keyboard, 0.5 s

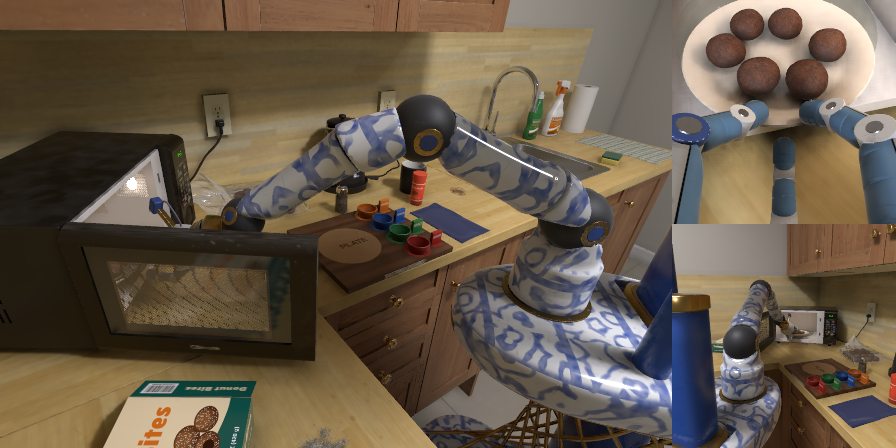R -355 455 618, -83 53 16, 42 42 80, 26, tips 0 -22 147, 19 11 147, -18 10 147. Base. Camera 543, 2 49 87, 100 -4 0

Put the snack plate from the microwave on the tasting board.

> a8 f2 s1 i2 j7 z2
